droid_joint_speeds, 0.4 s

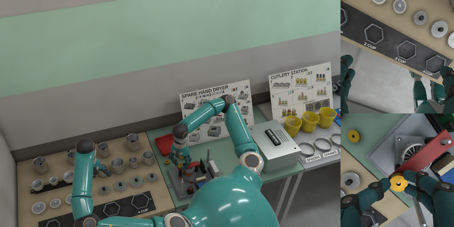R joints 127 60 -74 123 111 -89 -115, 372 -77 977, 0 -1 -100, -89 -45 0, 18, tips 0 -18 145, 12 16 147, -12 18 146. L joints 125 86 -70 94 -70 110 -50, 484 328 1084, 0 0 -100, 0 -100 0, 126, tips 0 75 145, 12 -74 147, -12 -74 147. Torso joints 394. Base. Camera -430 704 2346, 55 -49 -68, -67 -74 -1

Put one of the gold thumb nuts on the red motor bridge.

[0.16, 0.04, -0.21, 0.02, 0.05, 0.15, 2.01, 0.98, 0.000, 0.000, 0.000, 0.000, 0.000, 0.000, 0.000, 0.000, 0.000, -0.01, 0.00, 0.00, 0.00, 0.00, -0.01, 0.00, 0.00, 0.000, 0.000, 0.000, 0.000, 0.000, 0.000, 0.000, 0.000, 0.000, 0.002, 0.000, 0.000, 0.000]
